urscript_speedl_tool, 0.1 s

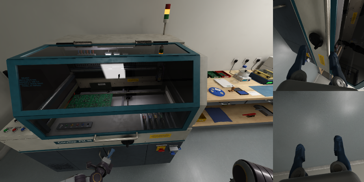R 302 798 -17, 0 100 0, 100 0 8, 72. L -164 708 236, 17 57 80, 37 -79 49, 55. Base. Head -5 38. Camera 874, 0 62 78, 100 0 0

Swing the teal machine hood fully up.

speedl(in_tool([0.000, 0.000, 0.000, 0.00, 0.00, 0.00]), a=5) # right
rq_move(0) # right
speedl(in_tool([0.158, -0.020, 0.115, -0.53, 0.56, -0.71]), a=5) # left
rq_move(75) # left
set_base([0.000, 0.000, 0.00])
set_head([0.00, 0.00])
